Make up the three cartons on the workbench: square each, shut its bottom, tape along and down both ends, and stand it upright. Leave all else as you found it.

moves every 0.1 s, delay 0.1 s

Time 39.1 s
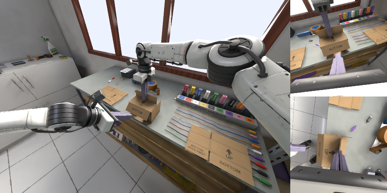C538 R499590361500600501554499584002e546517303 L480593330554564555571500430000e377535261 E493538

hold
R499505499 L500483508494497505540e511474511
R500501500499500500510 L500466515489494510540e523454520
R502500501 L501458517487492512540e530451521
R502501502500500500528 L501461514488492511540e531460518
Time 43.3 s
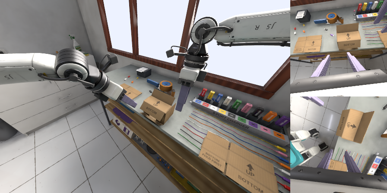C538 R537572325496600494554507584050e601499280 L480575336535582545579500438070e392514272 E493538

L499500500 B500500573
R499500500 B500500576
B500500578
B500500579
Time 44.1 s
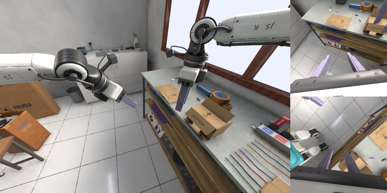C538 R537572325496600494554507584050e601498280 L480575336535582545579500438070e392514272 E493538

B500500559
B500500550
R501500500 L501500500 B500500541
B500500532
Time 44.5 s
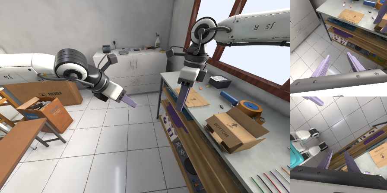C538 R537572325496600494554507584050e600498281 L480575336536582545579500438070e391514271 E493538

R501500500 L501500500 B500500521
R501500500 B500500510
L501500500 B496500502
R501500500 B487500500
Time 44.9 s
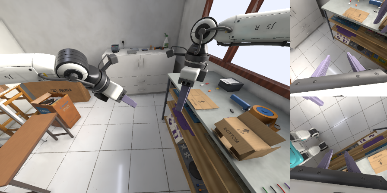C538 R538572325496600494555507584050e599499283 L480575336535582545579500438070e390514270 E493538

B475500500
B464500500
B454500500
B446500501
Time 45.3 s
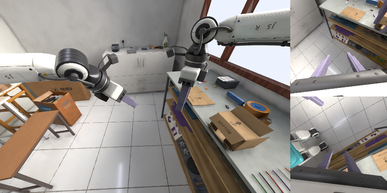C538 R538572325496600494554507584050e599499285 L480575336535582545579500438070e390514272 E493538

B440500501
B436500500
B435500500
B436500501
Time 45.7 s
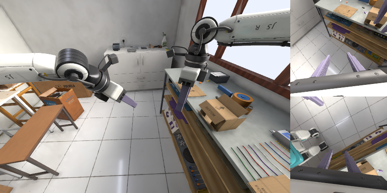C538 R538572325496600494554507584050e599499286 L480575336535582545579500438070e390514273 E493538

B439500501
B445500500
B452500500
B461500501
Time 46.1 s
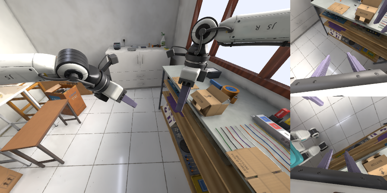C538 R538572325496600495554507584050e599499286 L480575336535582546579500438070e390514273 E493538

B471500501
B482500500
B493500499
B500500494
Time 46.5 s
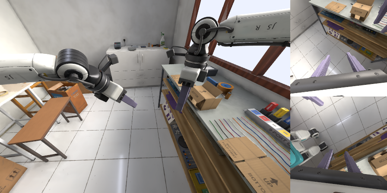C538 R538572325496600495554507584050e599499283 L480575336535582546579501438070e390514270 E493538

B502500484
B500500473
R501500499 L502499500 B499500462
R501500499 B499500453
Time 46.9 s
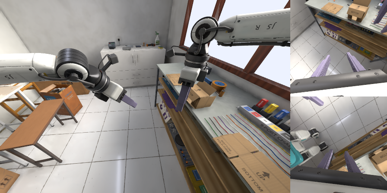C538 R538572325496600494554507584050e599499282 L480575336535582545579500438070e391514269 E493538

R501500500 B500500445
R501500500 L501501500 B500500437
B500500431
B500500427
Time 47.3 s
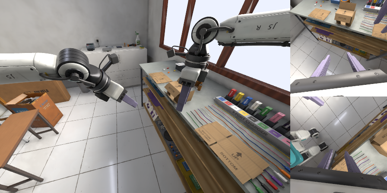C538 R538572325496600494555507584050e598499285 L481575336535582545579500438070e389514267 E493538

B500500424
R500500500 B500500421
B500500421
B500500423
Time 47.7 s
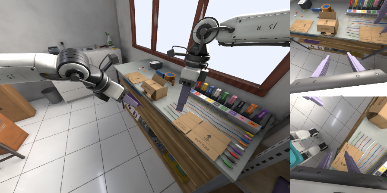C538 R538572325496600494554507584050e598499285 L481575336535582545579500438070e389514267 E493538

B500500426
B500500430
B500500436
B500500443
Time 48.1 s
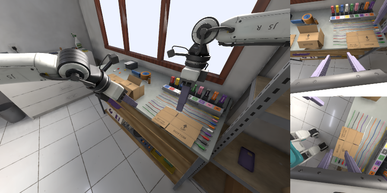C538 R538572325496600494554507584050e600499282 L481575336535582545579500438070e391514270 E493538

B500500451
B500500460
R499500500 B500500469
L499500500 B500500480
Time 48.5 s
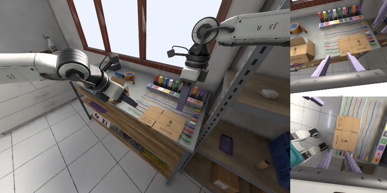C538 R538572325496600494554507584050e599499283 L481575336535582545579500438070e390514269 E493538

B500500491
R499500500 L498500500
hold
hold
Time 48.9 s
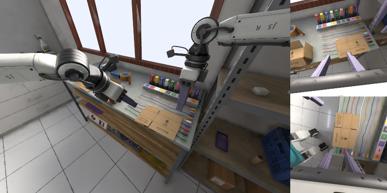C538 R538572325496600494554507584050e600499282 L480575336535582545579500438070e391514270 E493538

hold
R511502494500500500492 L522506501499498501500
R521503488 L544512502497496502500
R527504486 L555514502497496503500
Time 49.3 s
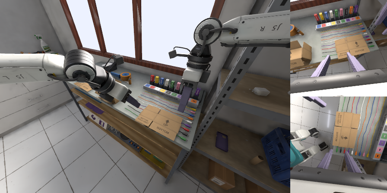C538 R541572323496600494554507584050e602499282 L487577337534583545580500440070e394514272 E493538

R527505485 L553514502497496502500e555496527
R525504485 L547516502497496501500e551499521
R523503487 L542519502498496501500
R514503491 L535524502499497501500
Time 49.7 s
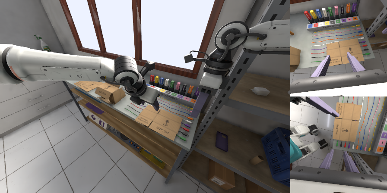C538 R552574317496600495554507584042e612503274 L508584338528586542583500445070e417512284 E493538

R505501497 L527529501
L519533502
R499500500499500500497 L514535501
R500500500 L512533501500500500500
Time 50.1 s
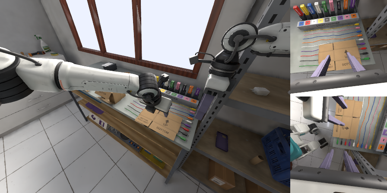C538 R554575315496600494555507584042e615505271 L519597338526587542585500447070e431518289 E493538

L510528500
L507520500
L504511500
L502504500
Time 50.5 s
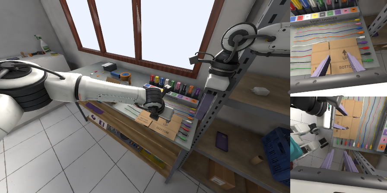C538 R554575315496600494554508584039e615505272 L523608338526587542585500447070e436525291 E493538

hold
L500500500
hold
hold
hold
L499500500
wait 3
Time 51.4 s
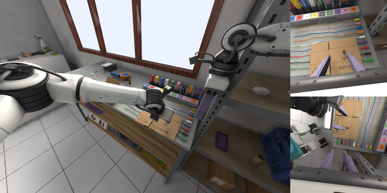C538 R554575315496600494554508584039e615505272 L523609338526587542585500447070e436526291 E493538

R485505517498500501500 L500509501
R471510534495500503500 L500518501
R464513541494500504500 L500519501e504507501
R464513541494500504500 L501513500
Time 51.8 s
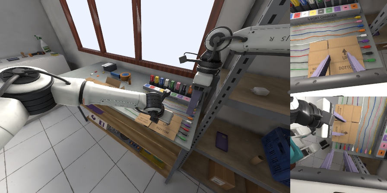C538 R546577325493599489554513583039e608504279 L523614338526587542585500447070e437529292 E493538

R465512539495500504500 L501506499
R466514540495500504500 L498505499
R471519537496500504500 L489505495499501500500
R477525532497500503500 L478505493
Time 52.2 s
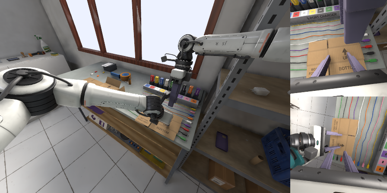C538 R532583342488597480553524581039e588509295 L523615339527586543584500446070e437529292 E493538

R486533525498501502500 L473505496499501501500
R494541518499501502500 L475505502
R501545513 L482505504
R504541509 L489505503
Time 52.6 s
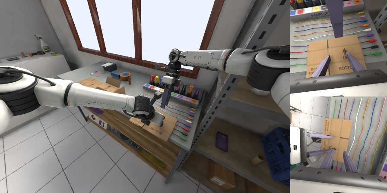C538 R527598351485596476553528580039e576521303 L513615338528586543584500445070e428528291 E493538

R503529506 L493505501
R502517504
R501507502
R500502501
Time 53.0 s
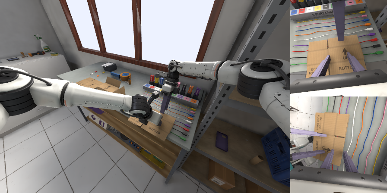C538 R528610353485596477553528580039e574529305 L512615339528586542584500445070e426528291 E493538

hold
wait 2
R501507500
R502514499
R503517498
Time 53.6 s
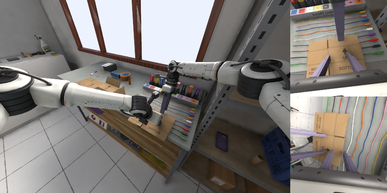C538 R528611353485596477553527580039e574529305 L512615339528586542584500445070e426528291 E493538

R502515499e499503501
R499510497
R496504495
R496502493
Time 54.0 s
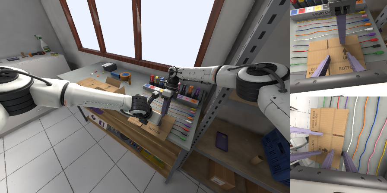C538 R528616352485596477553527580039e574531305 L512615339528586542584500445070e426528291 E493538

R495502493
R496499495
R496494495
R495487494
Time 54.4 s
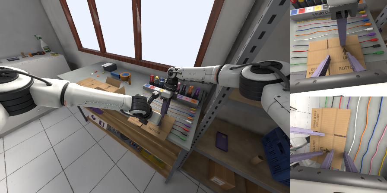C538 R527616350485596478553526580040e576530305 L512615338528586542583500445070e426528291 E493538

R493482491
R491482488
R489483486498500501500
R488487484
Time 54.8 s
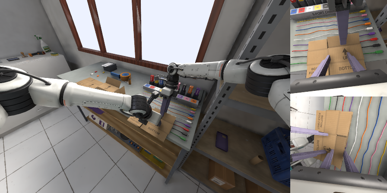C538 R526610348486597479554526580041e578525304 L511615338527587542583500445070e426528291 E493538

R488493484
R491504488
R494515492
R496520494
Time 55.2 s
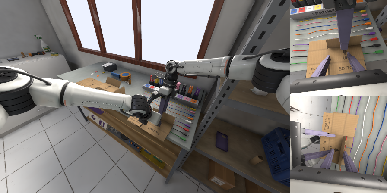C538 R522607343485596478554526580040e579522303 L511615338527587542584500445070e426528291 E493538

R497520495
R498513497
hold
R498505498500500500492
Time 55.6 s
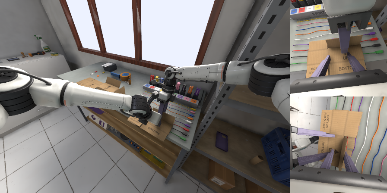C538 R522613342485596478554527580039e579526303 L511615338527587542584500445070e426528291 E493538

hold
hold
hold
R499503499499499500492
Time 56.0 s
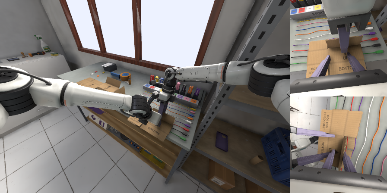C538 R521614342485596478554527580032e579526303 L511615338527587542583500445070e426528291 E493538

hold
R499501499500500500495
hold
hold
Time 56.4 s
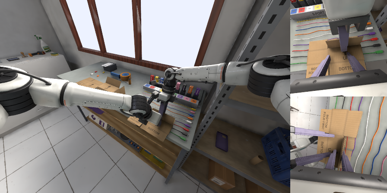C538 R522614342485596478554527580021e579526303 L511615338527587542584500445070e426528291 E493538

hold
R499501500499499501492
R501502503
R501503504499499500494
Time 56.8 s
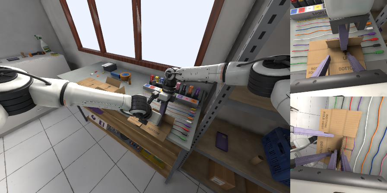C538 R522614343485596478554527580015e579526303 L511615338527587542584500445070e426528291 E493538

R503503506
R503502505500500500497
hold
R502501502500500500497
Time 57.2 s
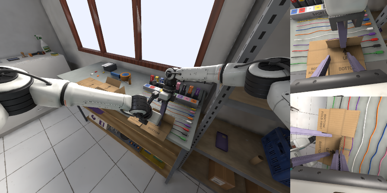C538 R523615344485596477553528580003e578528304 L512615338527587542584500445070e426528291 E493538

hold
hold
L490496507500502499460
L481489515501504498460
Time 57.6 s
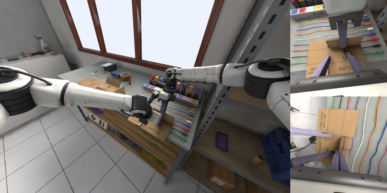C538 R523615344484596476554528579002e578528304 L511615339528586542583500445069e426528291 E493538

L475489523504508495460e469499492
L473495527507513493500e462506489
L471499529508515492460e462513488
R500501501 L471500528508515492466
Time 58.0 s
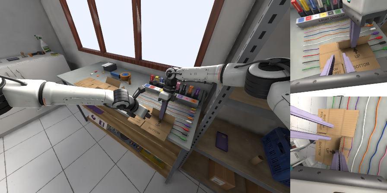C538 R523615344484596477553528580002e578528304 L502611347538582543576499436034e414528287 E493538

L473500527508514493500
L477502524508513494500
L486507515505508497500
R500500501 L494510505502503499500
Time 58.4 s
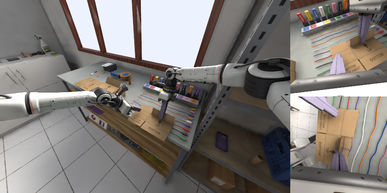C538 R523615344485596477553528580002e578528304 L489612359556571542560499420000e401538282 E493538

R499492501502500499500 L499504501
R498483502504500498500 L498498502
R495479503505500497500 L496495502
R493479504505500498500 L495498502
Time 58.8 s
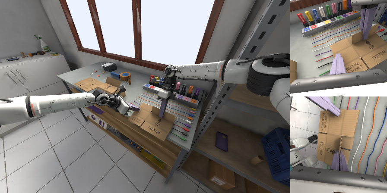C538 R523611345487597480554524581002e578525303 L488613361557571542559500419000e400542281 E493538

R492480506504500499500 L495499502
R490479507504501499500 L495500502
R488480509505501499500 L495501502
R487482510506501498500 L495503501
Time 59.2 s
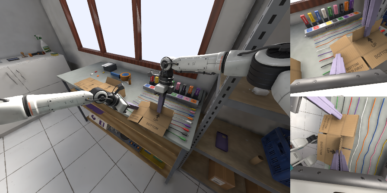C538 R519602347491598484554518582002e575520303 L486611362557570542560500420000e399541281 E493538

R485485510505501498500e485488498 L495504501
R484487511505501499500 L495504500
R483489511505501499500 L496504500
R482490512505500498500 L497505501
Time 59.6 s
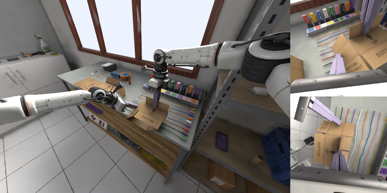C538 R513595351495599491555511583002e568515303 L484610364557570543560500420000e398542280 E493538

R480493513505500498500 L496506501
R479497512504500499500 L495508501
R479500511504499499500 L495509501
R479503511504499499500 L497509500
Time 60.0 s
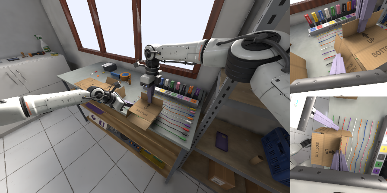C538 R506592356499600497556503583002e557515303 L481610365557570543560500420000e398543280 E493538

R485505507
R492507502501499501500
hold
hold
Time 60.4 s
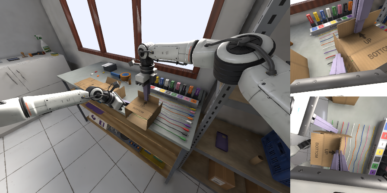C538 R502591359501600500556499583002e550516303 L480610366557570544560501420000e397544280 E493538

R496507500 L490503484500497500500
R494507501 L477498471502493498500
R496507503 L470492466503491496500
R497508502 L469488469503490496500
